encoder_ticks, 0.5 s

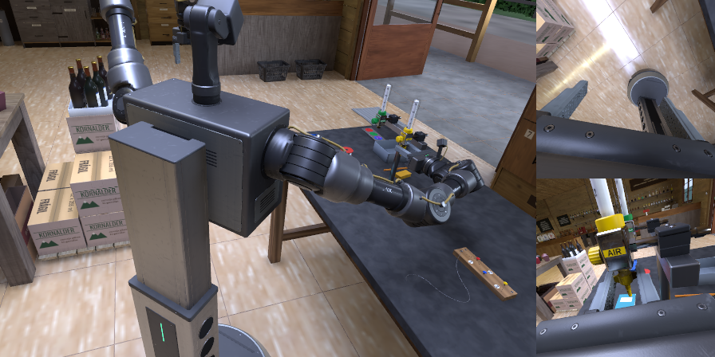R joints 49 43 -19 51 -66 36 24, 692 -377 234, 56 83 0, 83 -56 0, 31. L joints -25 144 33 94 -80 46 127, 475 418 436, 0 0 -100, 0 -100 0, 110. Torso joints 793. Base. Camera -572 -506 820, 74 40 -54, 50 -86 6
2610,2535,1837,2624,1299,2462,2320,31,1760,3684,2427,3123,1138,2574,3490,110,793,0,0,2048

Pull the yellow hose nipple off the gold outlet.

2348,2458,2096,3006,1523,2106,2497,1,1758,3684,2427,3122,1138,2574,3490,110,793,0,0,2048
